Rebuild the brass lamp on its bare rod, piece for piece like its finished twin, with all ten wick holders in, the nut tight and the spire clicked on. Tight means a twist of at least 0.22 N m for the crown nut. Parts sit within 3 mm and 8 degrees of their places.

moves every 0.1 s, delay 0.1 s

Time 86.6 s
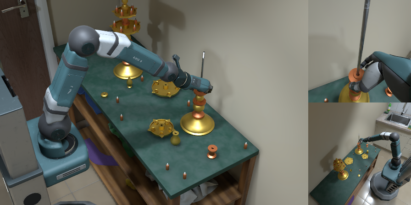C540 R549765582513583554597500476032t516514624i515578625m506545563e447674529

R500502499
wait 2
Rt500511499i501489499
Rt499500500i499500500
Rt500498500i500502500
Rt500496500i500504500
Rt500491500i501509500m500499503
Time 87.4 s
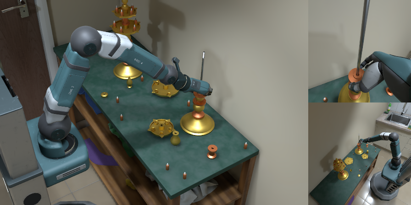C540 R549768582513583555597500476034t516512624i515579625m506545563e448675530

R500500500t499491500i500509500m500500506
Rt499495500i500506500m500500506
Rt499499500m500500506
R498495495m500500505
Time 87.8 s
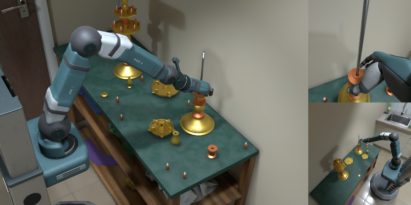C540 R549768582513583554597500476046t516504625i515588625m506544567e448675530

R496486487499502500500t500501500m500499505
R491480475499503501500t500501500
R486480464498505503500
R482486456496505504500
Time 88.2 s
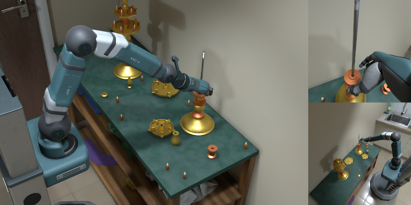C540 R547763577514583553596500474046t515505625i515589625m506543574e443672527

R479493452495506505500
R478499450495506506500
R478502450496507507500
R478504450496507507500
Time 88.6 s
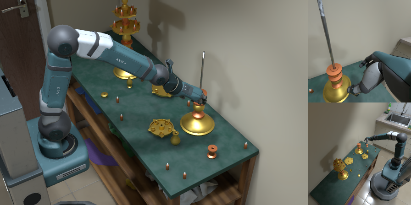C540 R540760560514586549594504467046t515505625i515589625m506543574e431668520

R478505449496507507500
R477506448496507507500
R477507448496508508500
R477507448497509508500
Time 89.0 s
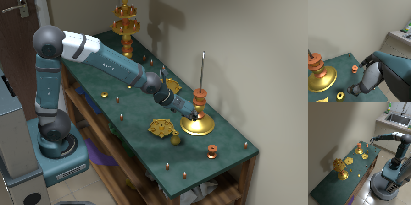C540 R529762537510590542589511456046t515505625i515589625m506543574e422667517

R478507448497509508500
R477507448497510508500
R477508447498510508500
R477508446498511508500
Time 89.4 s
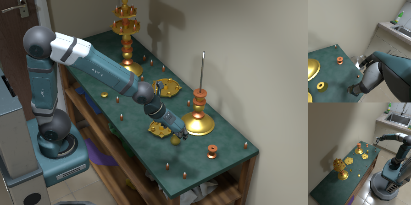C540 R519764517505592538580519444046t515505625i515589625m506543574e415666515

R477507446499512508500
R476507446499512508500
R475508446500512508500
R475508446500512508500
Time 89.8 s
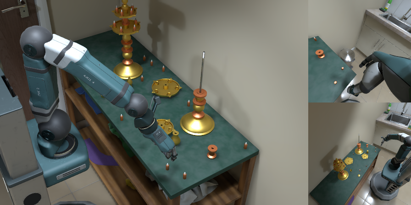C540 R510767497502593537567526431046t515505625i515589625m506543574e414666516

R475508445501512508500
R475508445501513507500
R475508446502513507500
R476507450502511506500
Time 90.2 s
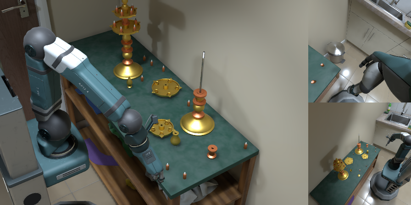C540 R500771476499592539551534421046t515505625i515589625m506543574e417666514

R480506458502509505500
R485504470501506504500
R492502484
R496501494
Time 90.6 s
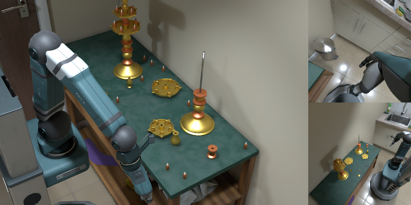C540 R493773462498591542538540416046t515505625i515589625m506543574e422667509

R498501498500500500500
hold
B500500502
B500500506
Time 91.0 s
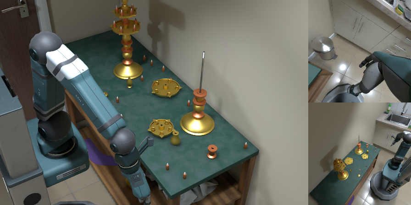C540 R491773459497591542536540416046t515505625i515589625m506543574e422667509

B500500513
B500500520
B500500528
B500500534
